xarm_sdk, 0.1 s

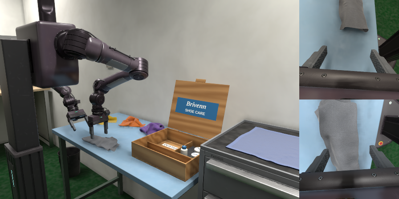R 272 -23 70, 0 -1 -100, -99 -12 0, 88. L 284 199 58, 0 -72 -69, -100 0 0, 95. Base. Camera -363 -1035 523, 71 68 -21, 69 -72 0
right.set_servo_cartesian([271.9, -22.6, 69.9, 179.9, -0.5, -83.2])
right.set_gripper_position(683)
left.set_servo_cartesian([284.0, 198.7, 57.9, -179.6, -46.3, -90.3])
left.set_gripper_position(737)
base.move(0.0, 0.0, 0.0)

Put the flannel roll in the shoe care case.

right.set_servo_cartesian([271.9, -22.0, 66.4, 179.9, -0.5, -83.2])
base.move(-0.1, 0.0, 0.0)
